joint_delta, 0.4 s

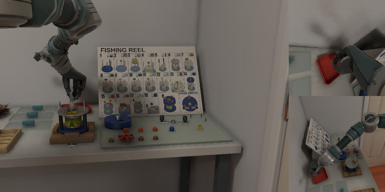R joints 87 18 -118 48 -113 55 -97, 761 -187 66, 1 -1 -100, 82 -58 1, 5, tips 15 37 124, 24 58 125, 6 56 125, -10 43 56, -22 42 51. Torso joints 768. Base. Camera -369 -321 361, 96 -14 -26, -14 -99 1

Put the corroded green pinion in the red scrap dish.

R463477495467487478517495t501508498i499496499m500497499r500500500l500500500 B500500500
